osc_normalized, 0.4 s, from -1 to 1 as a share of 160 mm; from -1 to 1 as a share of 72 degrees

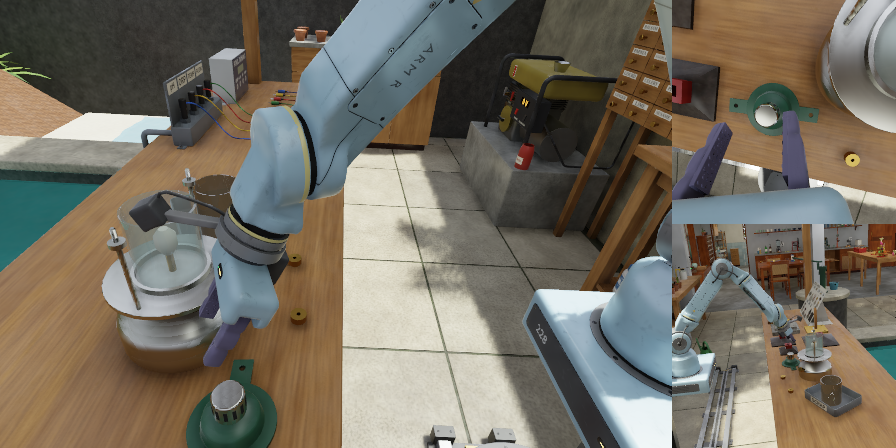R 628 59 156, 46 18 -87, 36 -93 1, 52. Base. Camera 504 343 460, -1 -84 -55, -100 -2 5

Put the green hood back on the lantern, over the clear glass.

[-0.045, 0.062, -0.256, -0.003, 0.000, -0.001, -0.43, 0.000, 0.000, 0.000]
